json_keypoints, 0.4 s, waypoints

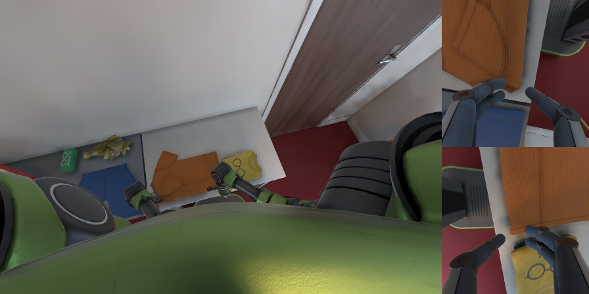R 230 -33 71, 20 3 -98, 97 14 20, 32, tips 0 -25 145, 12 24 146, -12 24 146. L 178 340 72, 14 2 -99, -98 -14 -15, 32, tips 0 25 145, 12 -24 146, -12 -24 146. Base. Camera 86 -7 1045, 37 -4 -93, -12 -99 0
{"right": {"points": [206.2, -36.4, 188.7, 204.8, -36.4, 65.9, 255.5, -29.0, 76.5], "thumb": [0.0, -25.4, 145.3], "index": [11.5, 24.1, 146.4], "middle": [-11.5, 23.9, 146.5]}, "left": {"points": [160.3, 337.2, 190.4, 152.0, 335.8, 67.8, 203.2, 343.2, 75.4], "thumb": [0.0, 25.2, 145.4], "index": [11.5, -24.0, 146.3], "middle": [-11.5, -24.4, 146.2]}, "base": [0.0, 0.0, 0.000]}

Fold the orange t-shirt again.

{"right": {"points": [263.3, -27.8, 219.8, 258.4, -28.0, 97.1, 309.0, -20.6, 106.1], "thumb": [0.0, -25.1, 145.2], "index": [11.5, 24.0, 146.4], "middle": [-11.5, 23.8, 146.5]}, "left": {"points": [212.4, 333.9, 219.9, 207.8, 332.5, 97.2, 258.5, 339.9, 106.2], "thumb": [0.0, 25.0, 145.3], "index": [11.5, -23.6, 146.2], "middle": [-11.5, -24.5, 146.1]}, "base": [0.1, 0.0, 0.000]}
